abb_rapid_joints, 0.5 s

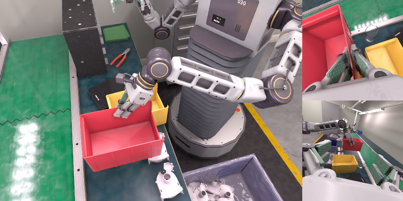R joints 3 25 42 140 -86 83 -18, 435 -314 403, 69 71 -14, 71 -70 -6, 112. L joints 73 17 -57 76 -126 78 19, 760 -4 254, 50 -28 -82, -50 -86 -1, 3. Torso joints 285. Camera 1002 381 860, -45 -44 -77, -70 72 -1
T_ROB_R: MoveAbsJ [2.8,24.6,42.3,139.9,-86.0,83.2,-18.0], vmax, fine, tool0;
T_ROB_R: g_MoveTo 111.9;
T_ROB_L: MoveAbsJ [72.5,16.9,-57.2,76.4,-126.4,77.8,18.7], vmax, fine, tool0;
T_ROB_L: g_MoveTo 3.0;
Set_torso [285.2];

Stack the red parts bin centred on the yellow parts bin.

T_ROB_R: MoveAbsJ [2.8,24.6,42.3,140.0,-86.1,83.2,-18.0], vmax, fine, tool0;
T_ROB_L: MoveAbsJ [70.5,15.5,-61.2,92.3,-131.3,84.3,33.5], vmax, fine, tool0;
T_ROB_L: g_MoveTo 0.0;
